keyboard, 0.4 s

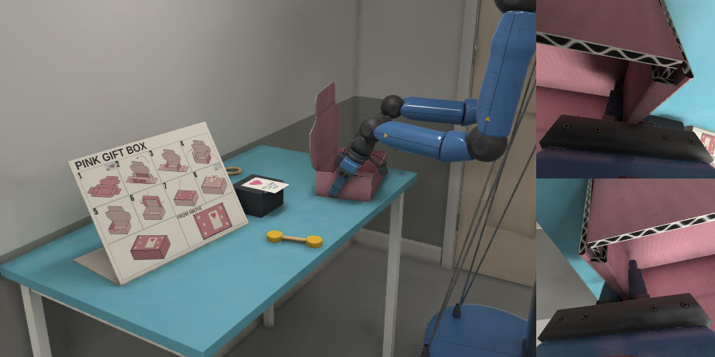R 275 663 1903, -49 86 14, -35 -5 -94, 14. L 186 674 1675, -44 88 16, -35 0 -94, 13. Base. Camera 697, -1 35 94, 100 2 0

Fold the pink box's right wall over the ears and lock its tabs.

R> a2 s3 i3 l1 x10 L> x10 B 0 0 -0.1
